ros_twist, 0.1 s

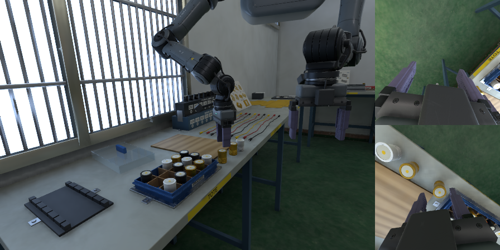R 280 -216 84, 0 1 -100, 91 42 0, 54. L 463 33 171, 0 0 -100, 0 -100 0, 94. Base. Camera 1025 -135 332, -93 -27 -24, -27 96 -6

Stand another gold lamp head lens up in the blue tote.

right_twist: {linear: {x: 0.016, y: -0.011, z: -0.051}, angular: {x: 0.00, y: 0.00, z: 0.00}}
right_gripper: {position: 0.054}
left_twist: {linear: {x: 0.000, y: 0.000, z: 0.000}, angular: {x: 0.00, y: 0.00, z: 0.00}}
left_gripper: {position: 0.094}
cmd_vel: {linear: {x: 0.000, y: 0.000}, angular: {z: 0.00}}
